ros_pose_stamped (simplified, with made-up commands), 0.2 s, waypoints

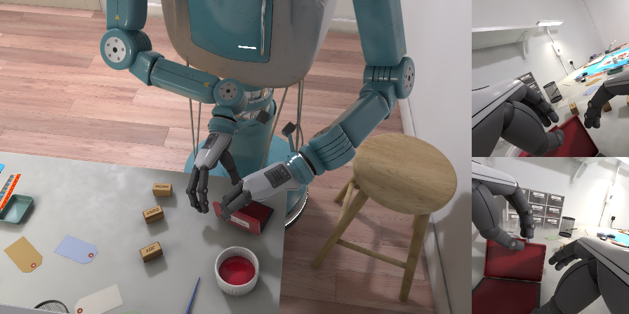R 432 110 28, 43 44 -79, 88 -41 25, 86, tips 15 -4 124, 21 97 125, 4 97 125. L 480 156 79, 29 -49 -82, -81 34 -48, 15, tips 16 -34 122, 21 -62 124, 4 -66 124. Camera 901 338 755, -61 -25 -75, -40 92 1
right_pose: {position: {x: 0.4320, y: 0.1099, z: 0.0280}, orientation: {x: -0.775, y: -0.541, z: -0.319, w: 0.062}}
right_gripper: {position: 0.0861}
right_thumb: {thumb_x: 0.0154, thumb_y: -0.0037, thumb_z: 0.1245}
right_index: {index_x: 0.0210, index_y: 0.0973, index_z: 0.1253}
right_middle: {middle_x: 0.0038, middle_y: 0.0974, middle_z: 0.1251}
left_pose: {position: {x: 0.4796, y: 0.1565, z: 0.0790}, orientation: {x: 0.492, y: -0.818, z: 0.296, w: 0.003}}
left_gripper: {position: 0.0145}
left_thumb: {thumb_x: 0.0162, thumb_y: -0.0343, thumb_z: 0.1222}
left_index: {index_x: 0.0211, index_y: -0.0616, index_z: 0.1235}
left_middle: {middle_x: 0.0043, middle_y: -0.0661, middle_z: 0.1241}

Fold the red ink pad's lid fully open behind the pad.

right_pose: {position: {x: 0.4321, y: 0.1089, z: 0.0238}, orientation: {x: -0.775, y: -0.543, z: -0.318, w: 0.057}}
right_gripper: {position: 0.0869}
right_thumb: {thumb_x: 0.0101, thumb_y: -0.0044, thumb_z: 0.1233}
right_index: {index_x: 0.0210, index_y: 0.0975, index_z: 0.1249}
right_middle: {middle_x: 0.0038, middle_y: 0.0972, middle_z: 0.1251}
left_pose: {position: {x: 0.5039, y: 0.1555, z: 0.0651}, orientation: {x: 0.490, y: -0.817, z: 0.303, w: -0.003}}
left_gripper: {position: 0.0002}
left_thumb: {thumb_x: 0.0162, thumb_y: -0.0443, thumb_z: 0.1192}
left_index: {index_x: 0.0211, index_y: -0.0556, index_z: 0.1215}
left_middle: {middle_x: 0.0043, middle_y: -0.0611, middle_z: 0.1231}
